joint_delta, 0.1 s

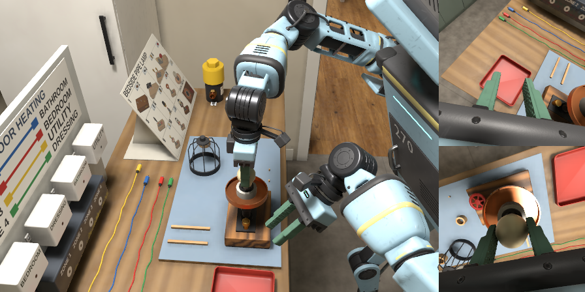R joints 135 7 -115 76 121 -77 78, 526 -21 221, 0 0 -100, 32 95 1, 43. L joints 108 44 -80 129 -130 96 84, 506 177 241, 70 7 -71, 9 -100 0, 35. Torso joints 465. Base. Camera 680 700 927, -10 -76 -64, -99 16 -4

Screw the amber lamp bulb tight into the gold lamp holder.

R538483452499550527760489 L511501497501506499502500 T497 B500500500
